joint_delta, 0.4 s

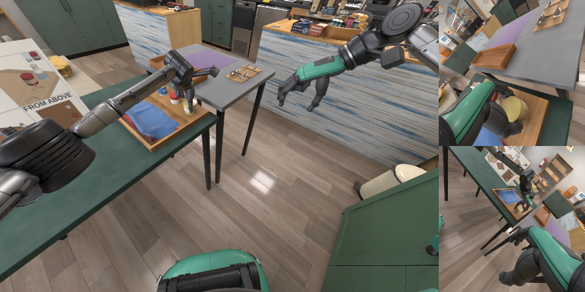R joints 76 75 -49 100 109 -77 -37, 508 -307 167, 0 1 -100, 50 87 1, 67, tips 15 5 124, 24 88 126, 6 88 125, -10 40 66, -21 39 59. L joints 84 9 -67 59 37 -73 50, 706 16 52, 0 0 -100, -100 -5 0, 49, tips 15 -14 124, 24 -78 126, 6 -79 125, -10 -43 56, -22 -42 51. Torso joints 182. Base. Camera 171 -13 420, 62 -12 -77, -15 -99 3

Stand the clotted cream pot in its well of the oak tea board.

R500500500500500500500501t500500500i500500500m500500500r500500500l500500500 L491499498496493509503485t502482497i499510499m500508498r500501500l501501500 B500500500
